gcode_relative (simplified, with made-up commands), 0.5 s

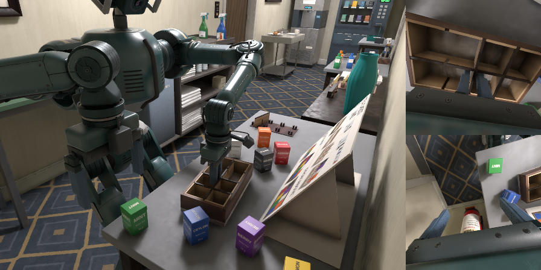R 382 -367 220, 1 0 -100, 0 100 0, 110. L 406 -40 49, 0 0 -100, 13 -99 0, 15. Base. Camera 732 -622 516, -48 76 -44, 84 55 2

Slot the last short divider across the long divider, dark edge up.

T2 G91 G1 X-1.7 Y4.4 Z26.5
